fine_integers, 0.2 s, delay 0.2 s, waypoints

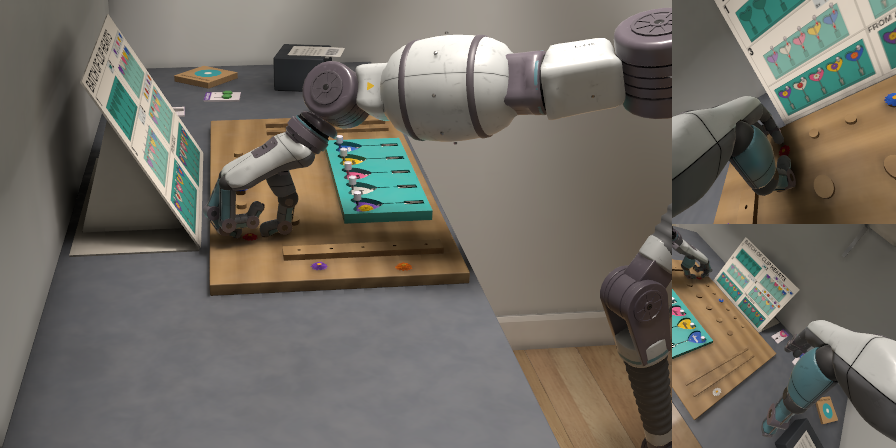R 537 -547 283, 0 0 -100, 100 0 0, 119, tips 21 -14 152, 30 130 154, 6 130 155. L 946 -23 20, 6 -1 -100, -98 21 -6, 12, tips 24 -35 133, 26 -81 135, 9 -54 92. Camera 1542 1374 696, -43 -81 -40, -88 47 0
53743,-54653,28304,22210,22214,2,11900,2127,-1355,15192,2996,12957,15361,573,13026,15452,94581,-2332,2025,-19447,24149,-728,1248,2393,-3473,13346,2581,-8101,13514,868,-5421,9246

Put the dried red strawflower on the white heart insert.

53744,-54658,28307,22202,22217,-2,11900,2125,-1353,15192,2996,12954,15362,572,13023,15453,94586,-2326,2029,-19449,24148,-731,379,2388,-3845,13348,2637,-7129,13530,870,-5431,9218
